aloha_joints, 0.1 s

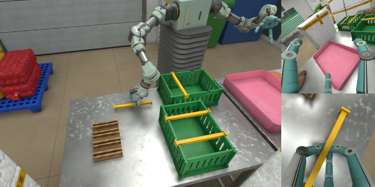R joints 80 59 -108 65 -135 87 0, 483 -628 32, -9 -43 -90, -98 21 0, 10, tips 0 -19 146, 8 7 142, -6 8 143. L joints 26 58 3 122 -114 68 -113, 521 283 358, 73 -62 -29, -64 -77 2, 142, tips 0 82 147, 71 -41 147, -71 -41 147. Torso joints 385. Base. Camera 1189 -857 776, -70 27 -67, 37 93 -1
[0.456, 1.006, 0.052, 2.132, -1.992, 1.192, -1.966, 1.00, 0.000, 0.082, 0.147, 0.071, -0.041, 0.147, -0.071, -0.041, 0.147, 1.401, 1.035, -1.881, 1.127, -2.349, 1.525, 0.008, 0.07, 0.000, -0.019, 0.146, 0.008, 0.007, 0.142, -0.006, 0.008, 0.143, 0.385, 0.000, 0.000, 0.000]

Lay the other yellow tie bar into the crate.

[0.455, 1.007, 0.053, 2.132, -1.991, 1.191, -1.966, 1.00, 0.000, 0.082, 0.147, 0.071, -0.041, 0.147, -0.071, -0.041, 0.147, 1.551, 1.095, -1.919, 1.272, -2.406, 1.656, -0.063, 0.00, 0.000, -0.003, 0.138, 0.002, -0.002, 0.138, 0.002, -0.004, 0.136, 0.385, 0.000, 0.000, 0.000]
